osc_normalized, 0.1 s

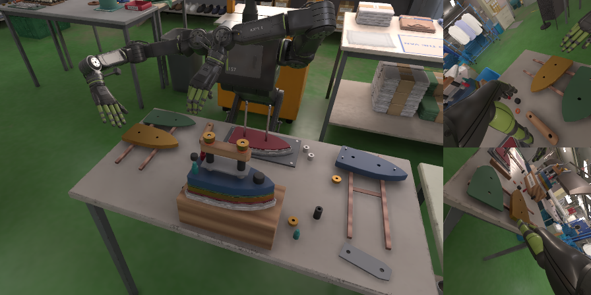R 484 -439 18, 23 -1 -97, 44 89 9, 26, tips 55 104 75, 27 141 100, 4 150 106, -17 145 97, -39 121 88. L 445 -54 157, -2 -4 -100, -95 31 1, 94, tips 15 8 124, 21 -101 126, 4 -101 125, -13 -102 122, -27 -99 105. Base. Camera 1231 304 667, -72 -26 -64, -34 94 0

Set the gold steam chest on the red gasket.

[0.002, -0.001, -0.002, 0.000, 0.000, 0.000, 0.45, 0.000, 0.000, 0.000, 0.000, 0.000, 0.000, 0.000, 0.000, 0.000, 0.000, 0.000, 0.000, 0.000, 0.000, 0.000, 0.078, -0.095, -0.086, 0.003, 0.006, 0.067, -0.95, 0.000, 0.000, 0.000, 0.000, 0.000, 0.000, 0.000, 0.000, 0.000, 0.000, 0.000, 0.000, 0.000, 0.000, 0.000, 0.000, 0.000, 0.000]
